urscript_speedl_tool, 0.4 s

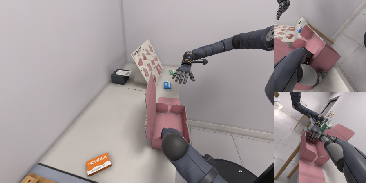R 256 425 665, -22 86 -47, -39 -52 -76, 32, tips 62 99 78, 26 139 102, 4 152 104, -18 144 98, -40 123 85. L 118 517 328, -13 98 13, -40 7 -91, 4, tips 17 -41 123, 21 -61 126, 4 -58 125, -13 -57 121, -27 -58 109. Base. Camera 543, -2 56 83, 100 4 0

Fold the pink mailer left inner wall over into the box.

speedl(in_tool([0.000, 0.000, 0.000, 0.00, 0.00, 0.00]), a=5) # right
rq_move(0) # right
set_thumb([-0.144, -0.233, 0.091]) # right
set_index([-0.011, -0.069, 0.043]) # right
set_middle([0.000, -0.098, 0.040]) # right
set_ring([0.010, -0.072, 0.049]) # right
set_little([0.028, -0.040, 0.038]) # right
speedl(in_tool([0.000, 0.000, 0.000, 0.00, 0.00, 0.00]), a=5) # left
rq_move(255) # left
set_thumb([-0.003, 0.000, 0.002]) # left
set_index([0.000, 0.000, 0.000]) # left
set_middle([0.000, 0.000, 0.000]) # left
set_ring([0.000, 0.000, 0.000]) # left
set_little([0.000, 0.000, 0.000]) # left
set_base([0.000, 0.000, 0.000])
